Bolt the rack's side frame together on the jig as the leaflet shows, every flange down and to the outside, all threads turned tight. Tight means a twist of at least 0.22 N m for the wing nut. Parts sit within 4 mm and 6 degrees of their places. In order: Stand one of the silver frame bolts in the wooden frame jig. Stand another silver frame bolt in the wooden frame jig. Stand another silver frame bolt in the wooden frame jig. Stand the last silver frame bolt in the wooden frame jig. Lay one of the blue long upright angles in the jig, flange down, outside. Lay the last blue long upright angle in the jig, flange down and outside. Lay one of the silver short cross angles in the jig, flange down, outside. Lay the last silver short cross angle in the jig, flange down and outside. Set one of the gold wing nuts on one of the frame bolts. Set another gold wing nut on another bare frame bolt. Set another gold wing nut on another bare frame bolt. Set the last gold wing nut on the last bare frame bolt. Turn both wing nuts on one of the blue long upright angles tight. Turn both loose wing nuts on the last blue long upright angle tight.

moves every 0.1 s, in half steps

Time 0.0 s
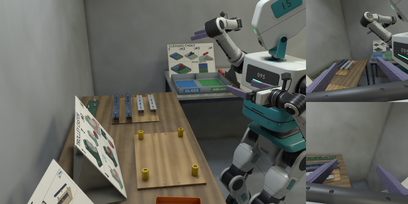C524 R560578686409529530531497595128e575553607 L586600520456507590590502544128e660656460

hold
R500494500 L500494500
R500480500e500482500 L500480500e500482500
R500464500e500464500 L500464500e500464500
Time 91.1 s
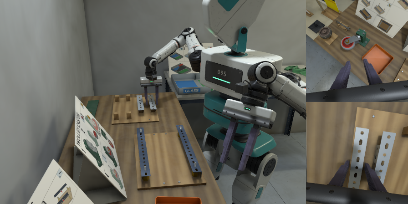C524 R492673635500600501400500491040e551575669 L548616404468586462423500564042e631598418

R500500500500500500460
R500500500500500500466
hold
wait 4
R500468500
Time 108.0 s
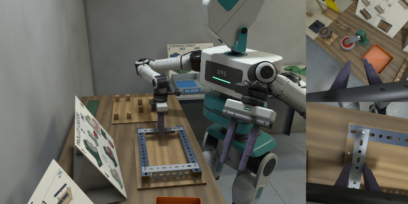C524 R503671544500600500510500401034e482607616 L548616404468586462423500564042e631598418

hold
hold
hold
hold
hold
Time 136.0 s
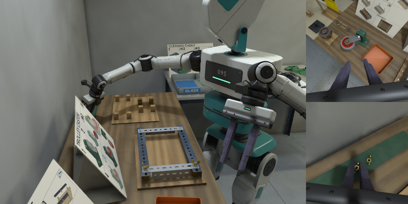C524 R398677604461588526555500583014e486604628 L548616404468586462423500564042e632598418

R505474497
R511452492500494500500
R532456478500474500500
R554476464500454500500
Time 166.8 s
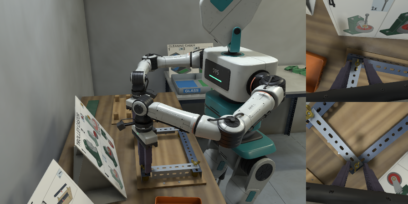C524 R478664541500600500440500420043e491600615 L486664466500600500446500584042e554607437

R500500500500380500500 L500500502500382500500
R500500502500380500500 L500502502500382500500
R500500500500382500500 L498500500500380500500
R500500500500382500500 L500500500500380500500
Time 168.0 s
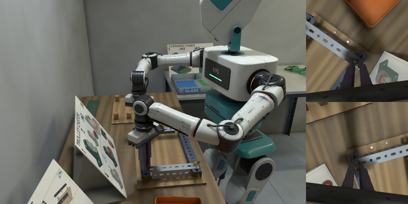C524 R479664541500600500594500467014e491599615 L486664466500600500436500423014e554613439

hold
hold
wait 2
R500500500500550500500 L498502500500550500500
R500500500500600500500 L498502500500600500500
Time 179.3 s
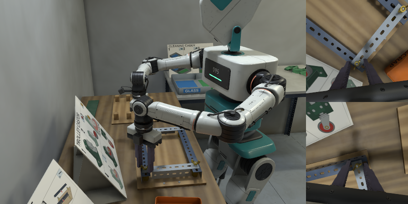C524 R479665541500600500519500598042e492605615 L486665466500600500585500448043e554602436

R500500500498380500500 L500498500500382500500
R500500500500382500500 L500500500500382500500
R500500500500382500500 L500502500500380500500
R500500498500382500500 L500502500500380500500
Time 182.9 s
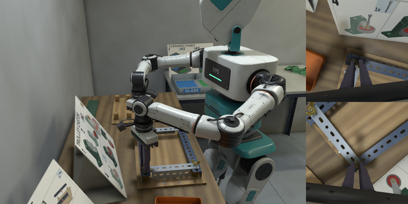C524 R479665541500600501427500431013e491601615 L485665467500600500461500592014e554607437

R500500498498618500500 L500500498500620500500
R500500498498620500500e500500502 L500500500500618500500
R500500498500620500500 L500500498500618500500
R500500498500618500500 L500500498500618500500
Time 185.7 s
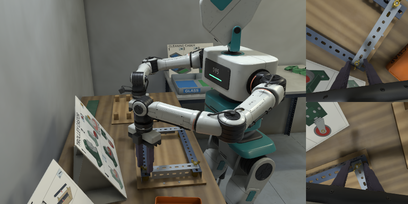C524 R478665541500600500529500596043e492605615 L486665466500600500579500438043e554602436

R502500500500382500500 L500500500500380500500
R500500500500382500500 L500500500500380500500
R500500498500382500500 L500502500502382500500
R500500500500382500500 L500502500502382500500
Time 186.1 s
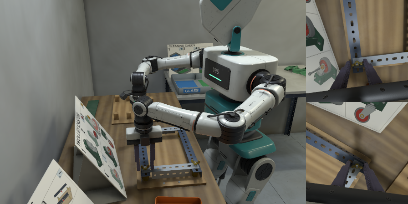C524 R478665541500600500444500583043e492604615 L486665466500600500597500523043e554603436

R500500500500382500500 L500500500500382500500
R500500500500382500500 L500498500500382500500
R500500500500380500500 L500500500500382500500
R500498500500380500500 L500500500500380500500
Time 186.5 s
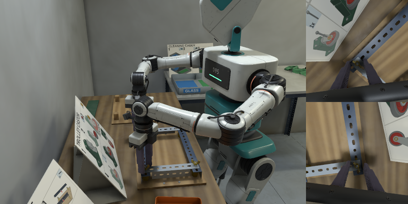C524 R479665541500600500400500508043e491602615 L486665466500600500543500590043e554605436

R500498500500382500500 L500500502500380500500
R500500500500382500500 L500500502500382500500
R500502500500382498500 L500500500500382500500
R500500500500382498500 L500500498500382500500
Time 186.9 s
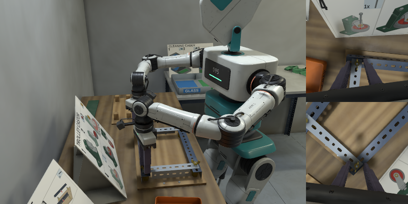C524 R478665541500600500431500427043e491601615 L485665466500600501456499590043e554606437

R500500500500382500500 L500500500500382500500
R500500500500382500500 L500500502500382500500
R500500500500380500500 L500500500500382498500
R500500500500380500500 L500500500500382498500
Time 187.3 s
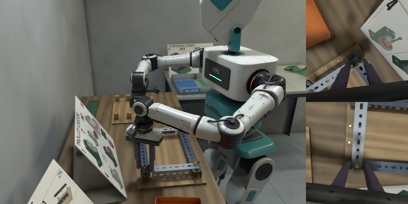C524 R479665541500600500514500401043e491600615 L486665466500600500402500522043e554608437

R500500500500382500500 L500500500500382500500e499518506
R500500500500382500500 L500502500500380500500
R500500500500382500500 L500500500500380500500
R500500500500390500460 L500500500500390500460
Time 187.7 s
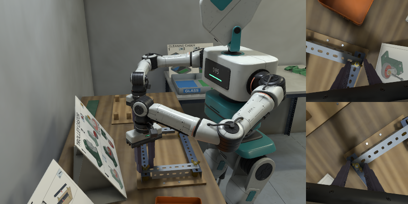C524 R479665541500600500585500448043e491600615 L486665466499600500422500438043e554612438

R500500500500430500460 L500500500500432500460
R500500500500476500460 L500500500500476498460
hold
R500500500500500500474 L500500500500500500461
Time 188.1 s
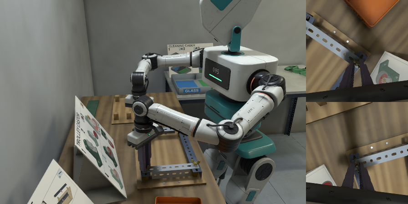C524 R479665541500600500594500467014e491599615 L485665467500600500436500423014e554613439

hold
hold
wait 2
R500500500500550500500 L500500498500542500500
R500500500500598500500e500498504 L500500498500582500500
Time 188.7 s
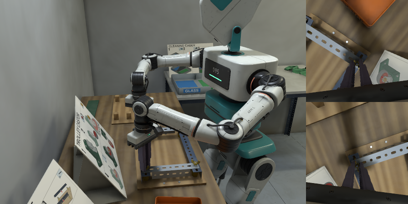C524 R479665541500600500588500453014e491600615 L486665467500600501427500432013e554612439

R500500500500614500500 L500500498498598500500
R500500500500616500500 L500500498498598500500
R500500500500616500500 L500500498500598500500
R500500500500616500500 L500500498500598500500
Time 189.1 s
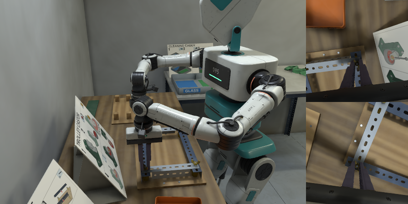C524 R479665541500600500522500402014e491600615 L486665467500600500400500499013e554610438

R500500500500616500500 L500500498500598502500
R500500498500616500500 L500500498500598502500
R500500498500616500500 L500500498498598500500
R500500498498616500500 L500500500498598500500
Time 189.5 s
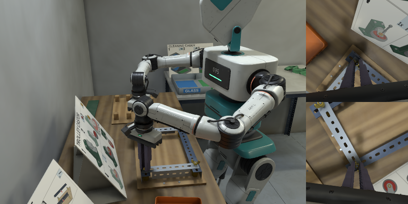C524 R479665541500600500439500421014e491601615 L486665467500600500425500567013e554608437

R500500498498616500500 L500500500500600500500
R500500498500616500500 L500500498500600500500
R500500498500616500500e500500500 L500500498500598500500
R500500498500616500500 L500500498500598500500
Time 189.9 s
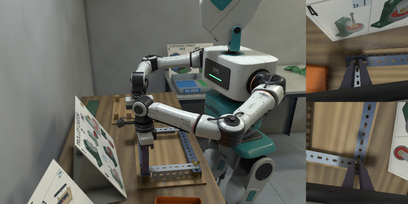C524 R479665541501600500400501496014e491602615 L486665467500600500490500600013e554606437

R500500498500616500500 L500500498500598500500
R498500498500616502500 L500500498500598500500
R498500498500616502500 L500500498500598500500
R498500498500616502500 L500500500500598500500
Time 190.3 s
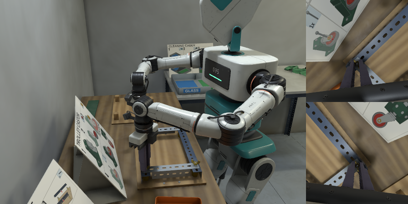C524 R479665541500600500433500574014e492603615 L486665467500600500560500580013e554605436

R498500498500616500500 L500500500500598500500
R498500498500618500500 L500500498500600500500
R498500498500618500500 L500500498500600500500
R498500498500616502500 L500500498500598500500
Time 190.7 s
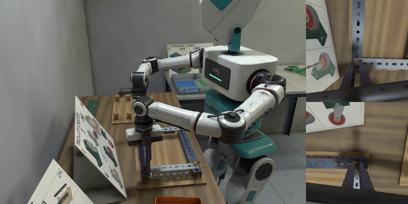C524 R479665541500600499514500599014e492605615 L486665467500600500598500518013e554603436

R498500500500616500500 L500500498500598500500
R498500500500618500500e500502498 L500500498500600500500
R498500500502618500500 L500500498500600500500
R498500500502610500500 L500500498500594500500
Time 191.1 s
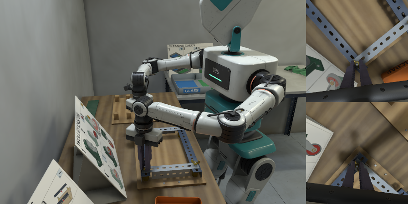C524 R479665541500600499584500554014e492606615 L485665467500600500586500448014e554602436

R498500500500572500500 L500500498500562500500
hold
hold
hold
R498500500502504500529 L502500498500504500529
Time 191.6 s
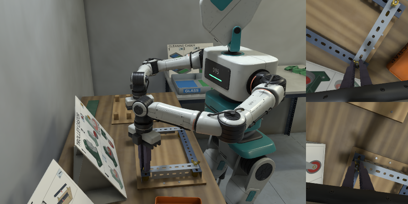C524 R479665541500600499596500527014e492607615 L485665467500600500570500428014e554602436

hold
hold
hold
R502500500500502500500
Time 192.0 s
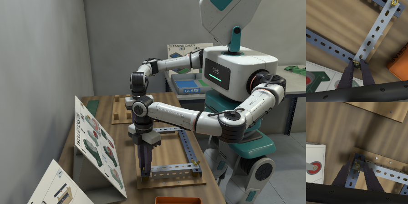C524 R478665541500600500597500525043e492607615 L486665466500600500569500428033e554602436

hold
L498500502
hold
hold
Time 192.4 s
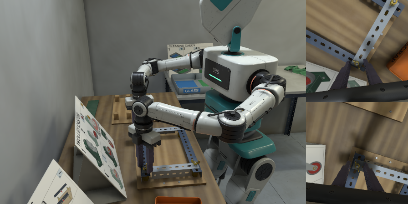C524 R479665541500600500597500525043e492607615 L485665466500600500569500427043e554602436

hold
R502472500 L502472500
R504446500500496500500 L506446501500498500500
R512444501500480500500 L518442502500482500500
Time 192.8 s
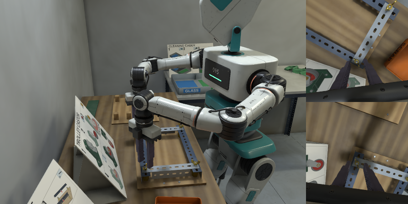C524 R479658541500600499596501528043e492604614 L487658467500600500570501429043e554599435

R520462502500462500500 L532456502500462500500
R525474503500450500500 L545468505500450500500
R527482503500444500500e499476506 L551476506500444500500
R531486502500442498500e499470506 L553482504500442498500
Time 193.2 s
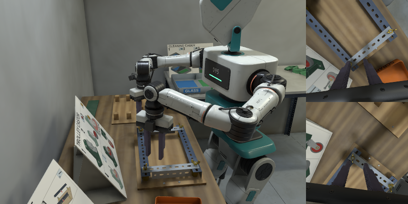C524 R485653541499600499579501562043e491600615 L496651467499600500592501460043e560597430

R531488502500442498500e499476508 L553488504502442498500
R531490504500442500500e500492502 L553492506502442498500
R531490504500442500500e500496504 L553494506500442498500
R531492502500442500500 L551498506500442500500
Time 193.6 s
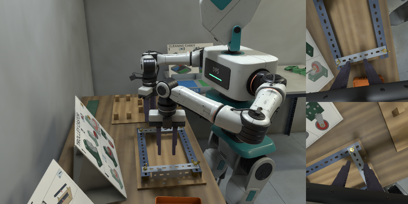C524 R492650542500600499544501590043e491597617 L508649469499600500600501503043e567597425

R531496504502442500500 L553504506502442498500
R531496502500442500500 L553504506502442498500
R531496502500442500500 L553508506500442498500
R531498502500442500500 L553512506500444500500
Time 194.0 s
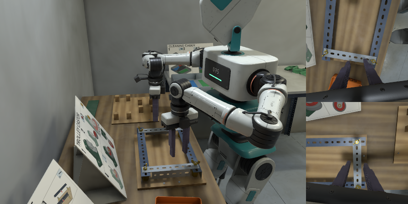C524 R498649543500600500501500600043e491597617 L519651470500600500589501545043e574598421

R531498502500442500500 L553514506502444500500
R531500502500442500500e500488500 L553520506502442498500
R531500502500442500500e498474502 L553524506500442498500
R531502504500442498500 L551526504500446500500
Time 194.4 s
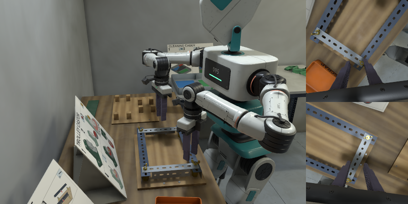C524 R505650544499600499458500591043e491594617 L531655471500600500562500578043e582600418

R531502504500442498500 L545524503500450500500
R531504502500442500500 L525512503500468498500
R531506502500442500500 L508504501
R531508502500442500500
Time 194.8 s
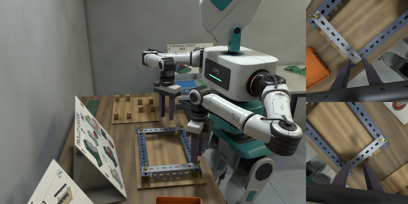C524 R512650544500600499423500564043e491595616 L536658471500600500546500589043e586601417

R533508504500442500500
R533508504502442500500
R532510502502442500500
R532514502500442500500
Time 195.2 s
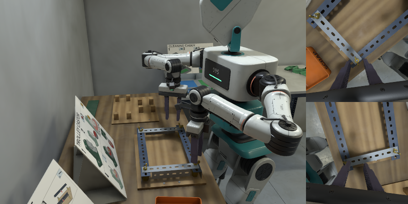C524 R519653545500600500403500524043e491596614 L536658471500600500546500589043e586601417

R531516502500442498500
R531516502500442498500
R529514503500444500500
R529514503500444500500
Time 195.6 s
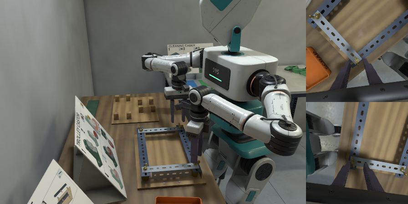C524 R525656546500600500402500481043e491599612 L536658471500600500546500589043e586601417

R527514503500448500500
R516510502500470500500
R506504501500490500500
R500500500
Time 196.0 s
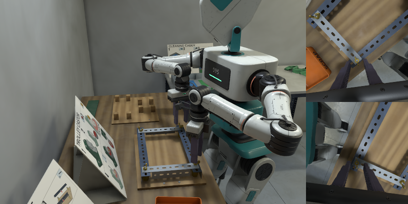C524 R528658546500600500408500462043e491600610 L536658471500600500546500589043e586601417

hold
hold
hold
R500516500 L498516500
R500530500500500498500 L496530500
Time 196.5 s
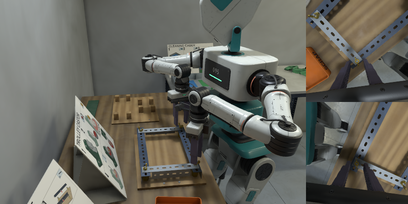C524 R528660546500600500407500462043e491601610 L535660471500600500546500589043e586601417

R500528500 L496530502502500502500
R500520502 L500520500
L502510500500500500500
R500502500
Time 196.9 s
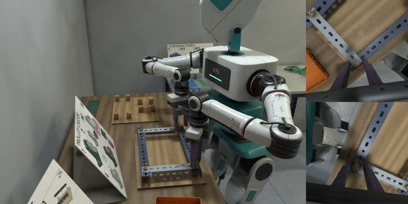C524 R528663546501600500407500462043e491604611 L535664471500600500546500589043e587603417

hold
R500500500500500500460 L500500500500500500460
R500500500500500500460 L500500500500500500460
R500500500500500500460 L500500500500500500460
hold
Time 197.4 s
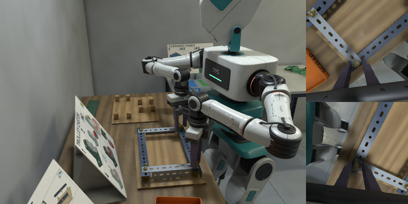C524 R528663546501600500407500462024e491604611 L535664471500600500546500589024e587603417

R500500500500500500466 L500500500500500500466
hold
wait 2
R500500500500538500500 L500500500500546500500
R500500500500576500500e500496500 L500500500500592500500
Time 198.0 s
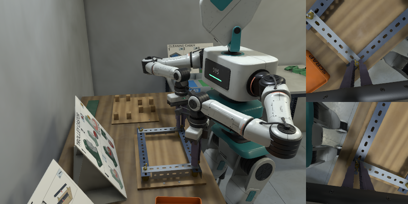C524 R528663546501600500404500473014e491604611 L535664471500600500558500582014e587603417

R500502500500590500500 L500500500500608500500
R500502500500590500500 L500500500500608500500e502492498
R500502500502590500500 L500500500500608500500
R498502500502590500500 L500500500500610500500
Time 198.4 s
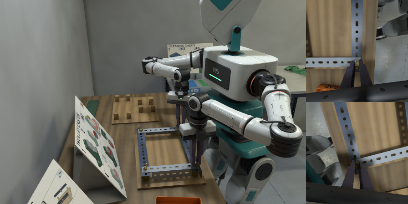C524 R529663546501600500408501539014e491604611 L535664471500600500599500514014e587602417

R498502500500590500500 L500500500500610500500
R498502500500590500500 L500500500500610500500
R498502500500590500500 L500500500500610500500
R498502500502590502500 L500500500500610500500e498490500
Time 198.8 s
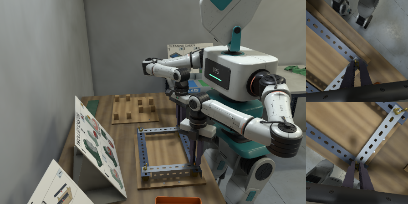C524 R528663546501600499453501588014e492606611 L535664471500600500577500436014e587603417

R498502500502590502500 L500500500500610500500
R498502500500590500500 L498502500500608500500
R498502500500590500500 L498502500500608500500
R500502500500590500500 L498502500500610502500
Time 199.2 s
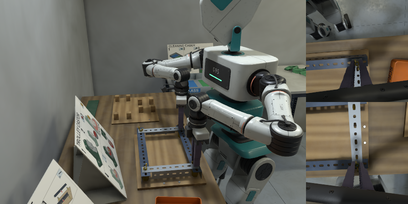C524 R528664546501600500519500598014e492608611 L535664471500600500506500400014e587601417

R500502500502590500500 L500502500500610502500
R498502500502584500529 L500502500500602500529
R498502500500552500500 L500502500500564500500
L500502500500524500500
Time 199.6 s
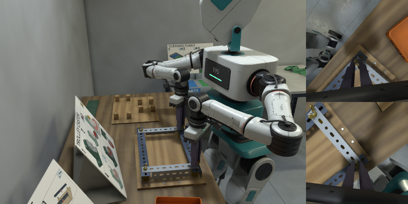C524 R528664546501600500568500573014e492609611 L535664471500600501441501419014e587602417

hold
hold
R502500500
R502500500500492500500 L500500500500490500500
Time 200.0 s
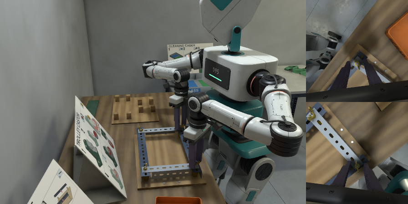C524 R528664546501600500569500573043e492609611 L535664471500600501440500420043e587602417

R500500500500450500500e498490500 L500500500500450500500
R500500500500406500500 L500500500500406500500e500496500
R500500500500386500500 L500500500500386500500
R500500500500382500500 L500498500500382500500
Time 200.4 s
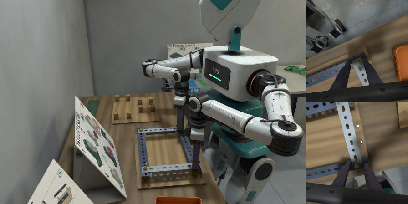C524 R528664546501600500517500599043e492607611 L535664471500600500494500400043e587601417

R500500500498382500500 L500500500500380500500
R500500500498382500500 L500500500500380498500
R500500500498380500500 L500500500502382498500e500500500
R500500500500380500500 L500500500502382500500
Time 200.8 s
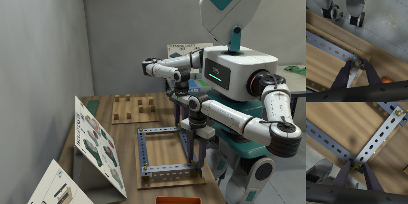C524 R528664546500600500434501575043e491606611 L535664471500600500574500433043e587602417

R500500500500382500500 L500500500500382500500
R500500500500382500500 L500500500500382500500
R500500500498382500500 L498500500500382500500
R500500500498382500500 L500500500500380500500e500500500
